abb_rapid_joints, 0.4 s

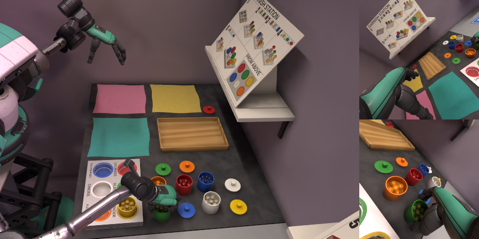R joints 80 59 -68 99 -114 58 -159, 614 -226 823, 0 1 -100, 94 34 0, 53, tips 15 11 125, 24 78 125, 6 80 125, -10 40 59, -21 40 53. L joints 113 57 -46 122 87 -115 59, 417 202 1138, 0 1 -100, -100 -1 0, 96, tips 15 12 123, 21 -106 124, 4 -106 125, -13 -107 122, -28 -104 102. Torso joints 158. Base. Camera 522 -800 1694, 15 76 -64, 99 -12 10
T_ROB_R: MoveAbsJ [80.4,58.6,-68.5,99.1,-114.1,57.8,-158.8], vmax, fine, tool0;
T_ROB_R: g_MoveTo 52.8;
T_ROB_R: Set_thumb [15.4,11.2,124.6];
T_ROB_R: Set_index [23.5,78.2,125.2];
T_ROB_R: Set_middle [6.2,79.8,125.1];
T_ROB_R: Set_ring [-9.6,40.4,59.0];
T_ROB_R: Set_little [-21.3,40.1,53.4];
T_ROB_L: MoveAbsJ [113.4,56.9,-46.2,121.5,87.3,-115.2,58.6], vmax, fine, tool0;
T_ROB_L: g_MoveTo 96.0;
T_ROB_L: Set_thumb [15.1,12.0,123.1];
T_ROB_L: Set_index [21.1,-105.7,124.2];
T_ROB_L: Set_middle [4.0,-106.2,125.3];
T_ROB_L: Set_ring [-12.5,-106.9,121.5];
T_ROB_L: Set_little [-28.1,-104.4,102.2];
Set_torso [158.1];
Set_base [0.0,0.0,0.0];

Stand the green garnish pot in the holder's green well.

T_ROB_R: MoveAbsJ [83.3,58.9,-66.7,100.5,-111.8,62.0,-158.8], vmax, fine, tool0;
T_ROB_R: g_MoveTo 37.9;
T_ROB_R: Set_thumb [16.2,26.1,123.4];
T_ROB_R: Set_index [22.8,70.0,124.2];
T_ROB_R: Set_middle [6.2,72.9,123.9];
T_ROB_R: Set_ring [-10.6,42.0,56.1];
T_ROB_R: Set_little [-21.4,41.5,50.8];
Set_base [-0.1,0.0,0.0];
